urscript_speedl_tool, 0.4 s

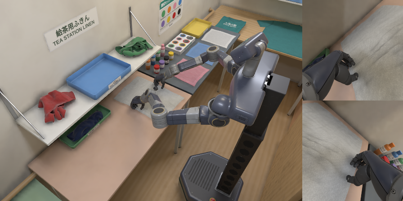R 69 1264 1379, 0 100 0, -82 0 57, 36, tips 15 21 125, 22 72 125, 4 72 125, -13 73 121, -27 75 110. L -85 1265 1152, -1 100 0, 82 1 -57, 28, tips 16 -27 123, 21 -69 125, 4 -71 125, -13 -68 121, -28 -70 110. Base. Camera 1279, 0 72 69, 100 0 0

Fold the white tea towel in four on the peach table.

speedl(in_tool([0.000, 0.000, 0.000, 0.00, 0.00, 0.00]), a=5) # right
rq_move(177) # right
set_thumb([0.000, 0.015, -0.003]) # right
set_index([-0.002, -0.013, 0.000]) # right
set_middle([0.000, -0.012, -0.001]) # right
set_ring([0.000, -0.012, 0.000]) # right
set_little([0.000, -0.007, 0.000]) # right
speedl(in_tool([0.000, 0.000, 0.000, 0.00, 0.00, 0.00]), a=5) # left
rq_move(191) # left
set_thumb([0.000, -0.004, 0.001]) # left
set_index([0.000, 0.005, 0.000]) # left
set_middle([0.000, 0.008, -0.001]) # left
set_ring([0.000, 0.010, 0.000]) # left
set_little([-0.001, 0.010, 0.000]) # left
set_base([0.000, 0.000, 0.000])
